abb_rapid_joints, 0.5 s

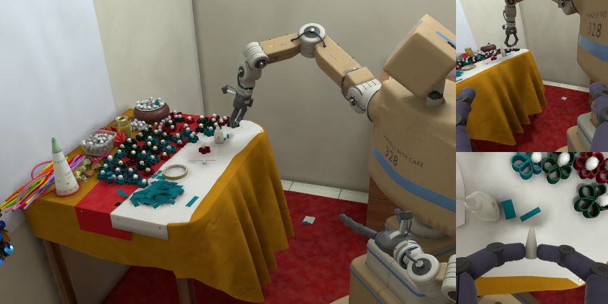R joints 0 117 -9 87 -65 12 -126, 336 -681 58, 19 -25 -95, -77 -63 1, 9, tips 0 -14 130, 0 12 130. L joints 34 49 -19 121 -58 38 139, 304 106 131, -16 -99 -7, -98 17 -13, 126, tips 0 75 146, 0 -74 147. Torso joints 307. Camera 945 878 869, -30 -82 -49, -92 38 -8
T_ROB_R: MoveAbsJ [-0.2,116.5,-8.5,87.0,-64.8,12.1,-125.8], vmax, fine, tool0;
T_ROB_R: g_MoveTo 9.0;
T_ROB_R: Set_thumb [0.0,-14.0,129.9];
T_ROB_R: Set_index [0.0,11.6,130.2];
T_ROB_L: MoveAbsJ [33.9,48.7,-18.7,120.6,-57.7,38.5,139.4], vmax, fine, tool0;
T_ROB_L: g_MoveTo 126.1;
T_ROB_L: Set_thumb [0.0,74.6,146.0];
T_ROB_L: Set_index [0.0,-74.1,146.5];
Set_torso [306.7];

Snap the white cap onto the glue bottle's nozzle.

T_ROB_R: MoveAbsJ [20.1,115.9,-21.4,107.7,-59.6,-12.9,-121.5], vmax, fine, tool0;
T_ROB_R: g_MoveTo 0.0;
T_ROB_R: Set_thumb [0.0,-12.3,129.2];
T_ROB_R: Set_index [0.0,9.4,129.1];
T_ROB_L: MoveAbsJ [33.9,48.7,-18.6,120.6,-57.7,38.4,139.4], vmax, fine, tool0;
